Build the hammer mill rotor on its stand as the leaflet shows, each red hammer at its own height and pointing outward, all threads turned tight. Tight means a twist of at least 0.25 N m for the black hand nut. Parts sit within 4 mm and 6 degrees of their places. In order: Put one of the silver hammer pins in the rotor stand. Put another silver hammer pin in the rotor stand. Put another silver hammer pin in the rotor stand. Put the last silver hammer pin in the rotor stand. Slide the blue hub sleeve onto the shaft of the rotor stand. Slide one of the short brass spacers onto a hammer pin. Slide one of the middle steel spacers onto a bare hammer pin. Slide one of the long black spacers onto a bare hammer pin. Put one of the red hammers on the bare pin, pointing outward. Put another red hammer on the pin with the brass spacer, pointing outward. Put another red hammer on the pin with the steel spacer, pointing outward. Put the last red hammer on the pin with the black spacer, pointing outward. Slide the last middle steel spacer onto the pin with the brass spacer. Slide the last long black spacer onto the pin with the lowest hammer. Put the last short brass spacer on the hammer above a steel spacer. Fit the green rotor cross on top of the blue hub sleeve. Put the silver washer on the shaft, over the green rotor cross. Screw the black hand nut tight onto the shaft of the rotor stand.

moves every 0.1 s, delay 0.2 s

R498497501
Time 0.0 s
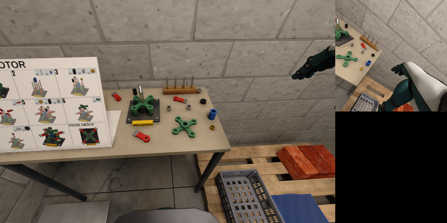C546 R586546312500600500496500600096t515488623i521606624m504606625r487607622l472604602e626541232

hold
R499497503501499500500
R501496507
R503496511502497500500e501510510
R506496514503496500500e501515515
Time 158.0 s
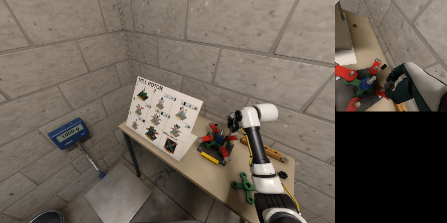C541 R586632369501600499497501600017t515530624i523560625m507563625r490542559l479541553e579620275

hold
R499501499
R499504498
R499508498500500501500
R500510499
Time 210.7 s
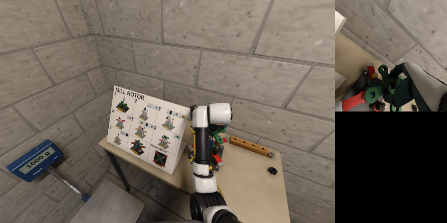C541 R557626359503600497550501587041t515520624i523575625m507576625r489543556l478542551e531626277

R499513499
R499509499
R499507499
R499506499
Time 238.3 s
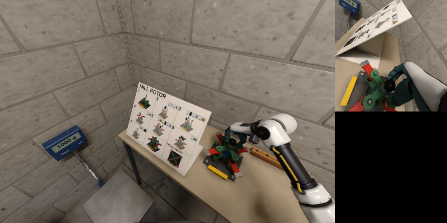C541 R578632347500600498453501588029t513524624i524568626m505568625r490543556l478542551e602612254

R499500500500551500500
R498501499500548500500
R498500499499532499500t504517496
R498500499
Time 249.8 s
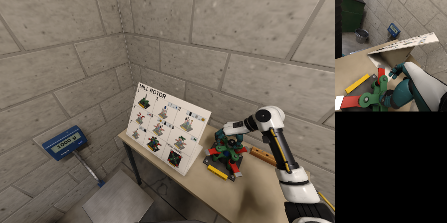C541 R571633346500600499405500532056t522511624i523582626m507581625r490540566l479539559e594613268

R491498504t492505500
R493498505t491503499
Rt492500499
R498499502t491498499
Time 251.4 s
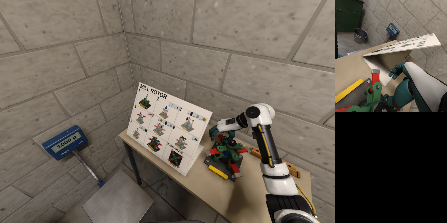C541 R565633351500600501405500532050t511516624i523582626m507581625r490540566l479539559e587616274

R508500503t502486500
R509500501t506488500
R508499499t509492501
R508499498t510495501
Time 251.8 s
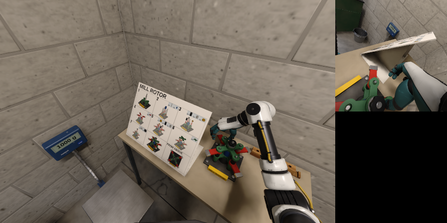C541 R568633354500600500405500531060t504507623i523582626m507581625r490540566l479539559e585615276

R508499497t510498501
R508499495t511500501
R507499494t510502500
R505499492t510504500
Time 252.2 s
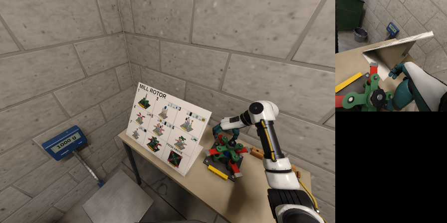C541 R571633354500600500405500531064t510503624i523582626m507581625r490540566l479539559e587614276

R504499491t509505500
R502499490t509506500
R500498490t509508500
R498498489t509509500
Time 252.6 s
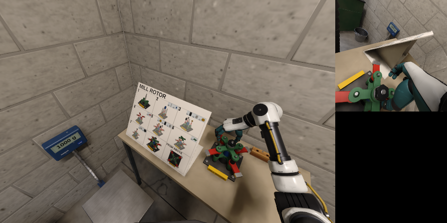C541 R573633352500600501405500531062t513504624i523582626m507581625r490540566l479539559e590613273

R496498490t508510501
R494499491t507512501
R493499492t504513500
R492499493t502514500
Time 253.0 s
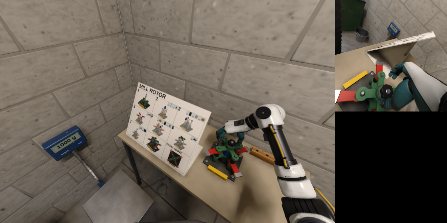C541 R573633348501600501405501531062t519505624i523582626m507581625r490540566l479539559e593612270

R491499494t499513500
R490499496t497513500
R489498498t496511499
R490498501t494509499
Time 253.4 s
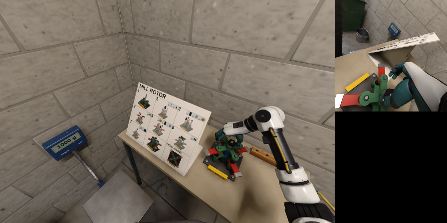C541 R571634346501600500405501531056t522511625i523582626m507581625r490540566l479539559e594613268

R490499502t493506499
R491499504t491504499
R492498505t491503499
R493498507t490502499
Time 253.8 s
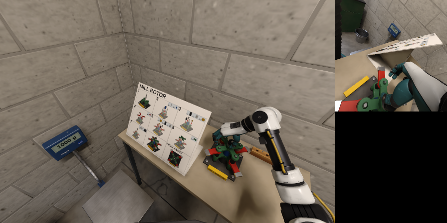C541 R568634346500600500405500532050t521516624i523582626m507581625r490540566l479539559e593615268

R494498509t490500500
R496499510t489498500
R498500510t488496500
R501500509t491493500
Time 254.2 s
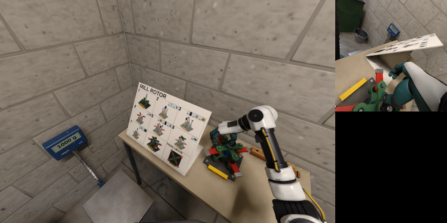C541 R565633348500600501405500532047t517520624i523582626m507581625r490540566l479539559e589616271

R503500509t492490500
R505500507t497489500
R506500506t499487500
R507500504t502488500
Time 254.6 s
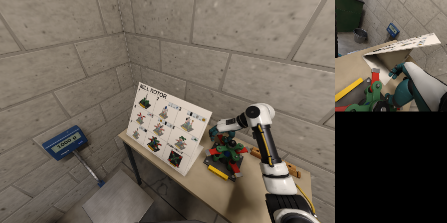C541 R565633351500600500405500532048t509519624i523582626m507581625r490540566l479539559e586616274

R508499503t504487500
R509499501t505487500
R509499499t507489500
R509500497t509490500
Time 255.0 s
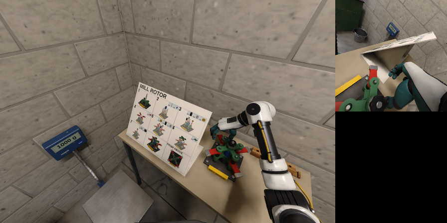C541 R568633354500600500405500531054t507512624i523582626m507581625r490540566l479539559e586615276

R510500495t510490500
R508499494t510494500
R507499492t511495501
R504499493t511497501
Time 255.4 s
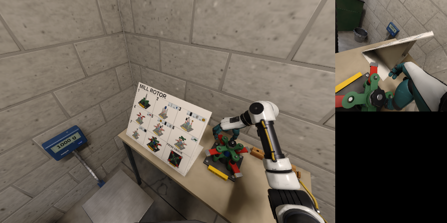C541 R571633354500600501405500531059t510508623i523582626m507581625r490540566l479539559e587614275

Rt510501501
Rt510504501
Rt510505501
Rt510506500
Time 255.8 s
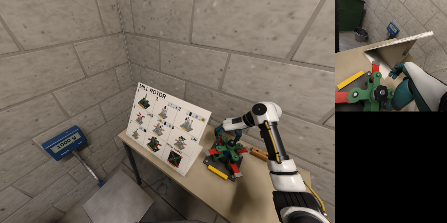C541 R572634353500600501405500531063t513503624i523582626m507581625r490540566l479539559e589613274

Rt510508500
Rt510509500
Rt510510500
R502499491t504514500i500488500m500488500
R511501481499502501500t502514500
R514502478t503513500i500488499m500488500
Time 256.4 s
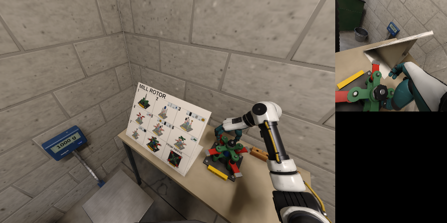C541 R573634353501600501405500531061t514505624i523582626m507581625r490540566l479539559e589613274

Rt506500501i500494500m500495500
Rt504507500i500497499m500499499r500500499l500500499
Rt502522495i499489497m499491496r500500497l500500498
R499499501t503536490i498483495m499484494l500500497
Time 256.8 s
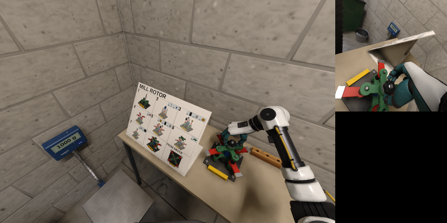C541 R577634347500600500405500532037t514517624i523568625m507568625r490540566l479539559e597611267

Rt500499500i501500501m500500501r500500501l500500501
Rt500513498i500498500m500498500r500500501l500500501
Rt502527493i499491497m500491497r500501499l500501499
Rt503538487i498485494m499486493r500500497
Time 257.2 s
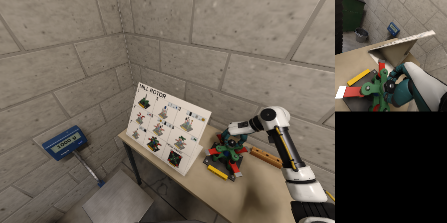C541 R577634347500600500405500532031t516520624i524565625m506566625r490540564l479539558e597611267

Rt503536487r500500497l501501497
Rt503537486i497483494m500483493r500500497l501501498
Rm500484494r500500497l501501498
Rl500500498
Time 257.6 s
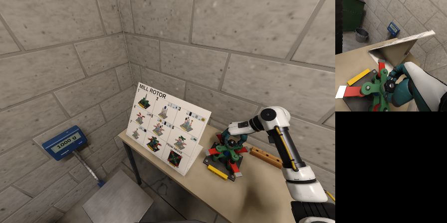C541 R577635347500600500405500532028t516522624i524564624m505565624r490540562l479540556e597611267

Rr500501497l500500498
hold
R498499500500502500500t502536487r500501498l500501498
R498499500500510500500
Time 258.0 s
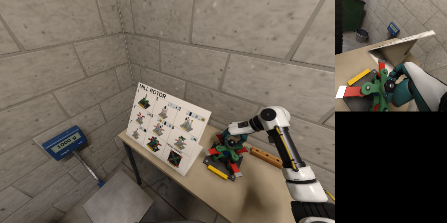C541 R577634347500600500405500532028t516522624i524564625m506565624r490541559l479541553e597611268

R498499501500520500500r499501498
R498499501500526500500t504535488i498484495m500485494l500500499
R499499501500527500500t505533489i498485495
R499499502500527500500i498486495m500485494r500501499
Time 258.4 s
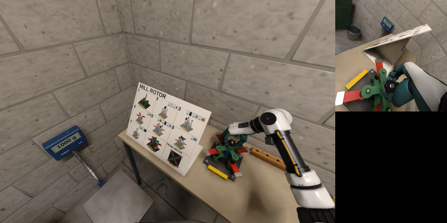C541 R577634347500600499412500548028t513522624i524564625m506566625r490542557l478542551e599610264

R499499502501527499500t508531490i497487496m499485494
R499499502501528499500t509530491i497488496m499486494
R500499502500526500500t510529491i497489496
R500499502500517500500t511528492m500487495
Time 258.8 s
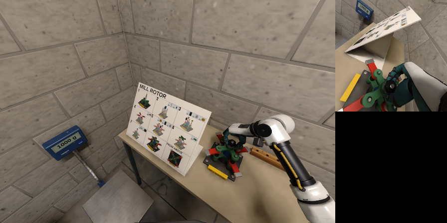C541 R577634347500600500436500577027t510522624i525563625m506566625r490543556l478542551e602611256

Rt513528492
Rt514528492
Rt515528492
hold
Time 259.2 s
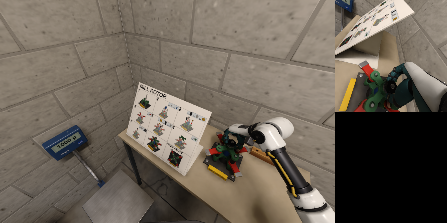C541 R577634348500600500451500587028t509522624i525562625m507566625r490543556l478542551e601614253

hold
R501498502500502499500t508515498i498494499m499493498
R502497502500503499500t499500500i500499500m500499500
Rt499498500i500502500m500502500
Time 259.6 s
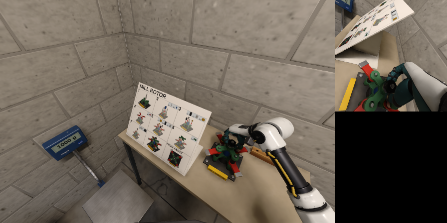C541 R577634348500600500451500587028t510522624i525563625m507566625r490543556l478542551e601614253

R502496502t500496500i500504500m500504500
R501486501t502492499i500511499m500511499r500499502l500499501
R501475500500502500500t504490499i500517499m500513500r500498506l501497503
R507471502500511500500t504494500i499514500m499510500r500499504l501498505
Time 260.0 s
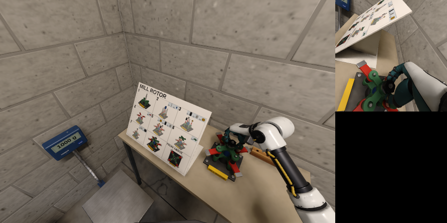C541 R578634348500600500453500588033t509519624i525566625m507568625r490543556l478542551e601614253

R516475505499521499500t504499501i499507501r500499503
R524483506499528499500i499501501r500499505l500500502
R529491506500531500500l500501503
R534498504500533500500t501501500r500500504
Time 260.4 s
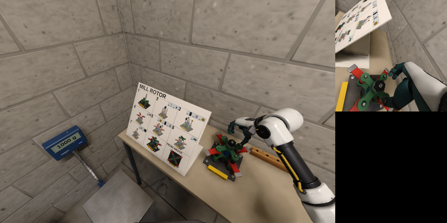C541 R583623349501600499471501596055t514511624i524582625m506581625r490541561l479539555e604610256

R537500502500533499500r500500502l500500503
R539501500500533499500
R539501500501531499500
R534501499501526499500
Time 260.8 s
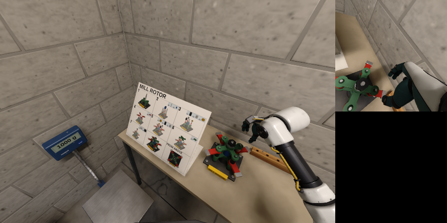C541 R597623351500600499517501599054t515513625i524581626m506581625r490540565l478540558e604609255

R525500499500519500500
R513500499500511500500
R504499500
hold
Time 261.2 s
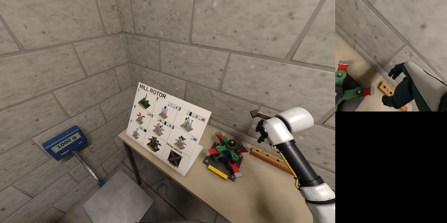C541 R610624351500600500548500588053t515513625i524581626m506581625r490540566l478539559e605608255

hold
R488499498500497499500t500499500i500501500m500501500
R477500497500494499500
R467501495500491500500
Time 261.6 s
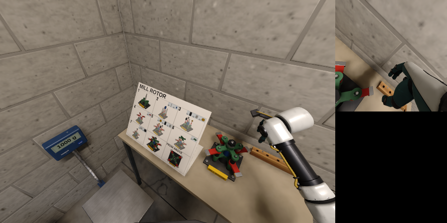C541 R611624351500600500549500587053t515513625i524581626m506581625r490540566l478539559e605608255

R462501495500489500500
R460502495500489500500
R460502496499489500500
R461503497499489500500
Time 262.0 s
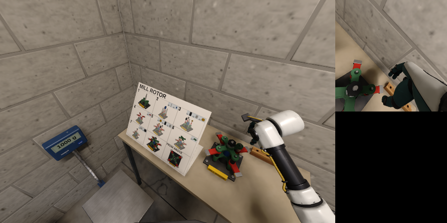C541 R598625349501600500538500593055t515512625i524582626m506582625r490540566l478539559e599614256

R462504498500490500500
R468505499500492500500
R476504499500494500500
R486502500
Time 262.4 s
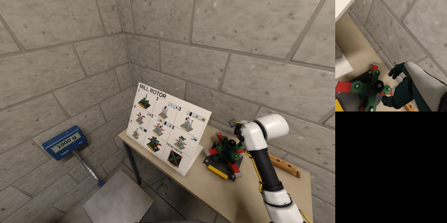C541 R583627348501600500524500597055t515512625i524582626m506582625r490540566l478539559e585624259

hold
hold
hold
hold
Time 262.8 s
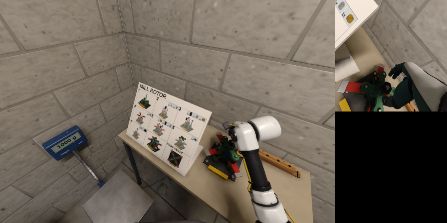C541 R578628348501600500520500598055t515512625i524582626m506582625r490540566l478539559e577628260

R499506499t500506500i500494500m500494500
R499513499500499501500t500512500i500488500m500488500
R499514499t500512500i500488500m500488500
R500510499t500511500i500487500m500488500
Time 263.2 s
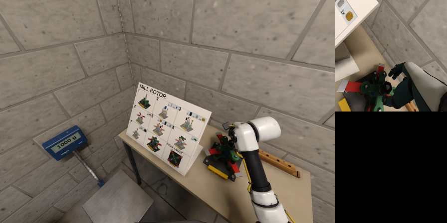C541 R578630348501600500520500598050t515514625i524579626m506579625r490540566l478539559e577628260

R499505500t500500499i500499499m500499500
Rt501509498i499497499m500498499r500500499
Rt502523493i498492497m499493496r500500497l501500498
Rt504535487i498485495m499486494
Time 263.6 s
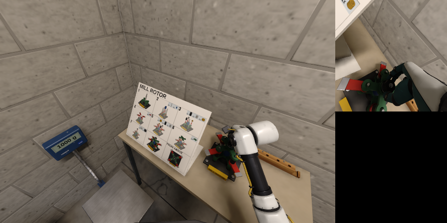C541 R579634348500600500519500598032t515522625i524568626m506569625r490540566l478539559e577629257

Rr500500497l501501497
Rt503535487i498483495m500484494r500500497
Rl501500498
Rr500500497l500500498
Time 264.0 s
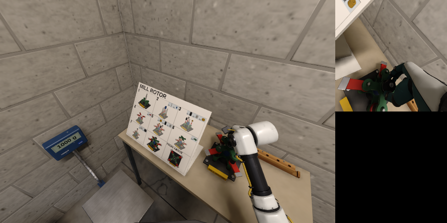C541 R578634347500600500519500598028t515524624i524567624m505568624r490540562l479540556e577629257

Rl500500498
hold
Rr500501498l500501498
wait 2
R499499501501511499500m500485495r499501498l500501498
R499499501501521499500
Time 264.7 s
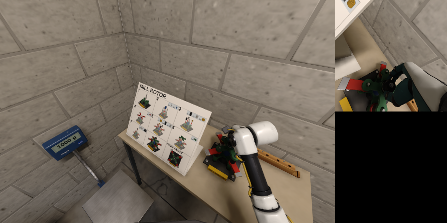C541 R578634347500600500519500598028t515524624i524566625m506567624r490541558l478541553e577629257

R499499501500527499500
R500499501500527500500t507534487m499484494r500502499
R501499500500528500500
R502499499500527499500t513534487i497486495m498483493
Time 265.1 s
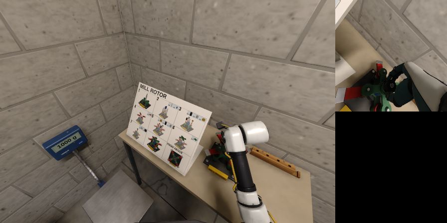C541 R579634348500600500545500589027t509525623i525565625m507569625r490541556l478542551e567632260

R502498499500518499500t516533488i497487495m498484493
Rt518532489i497488496
Rt520531489
Rt521531489i496489496m499485494
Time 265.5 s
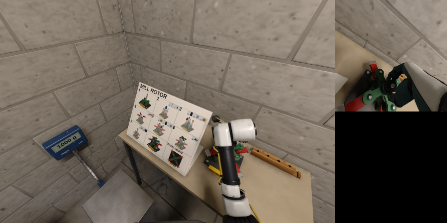C541 R579634347500600501567499574026t504525623i525563624m506568625r490543556l478542551e556632264

hold
Rt521531489
hold
R503498499499503499500t511516497i498494498m500493498
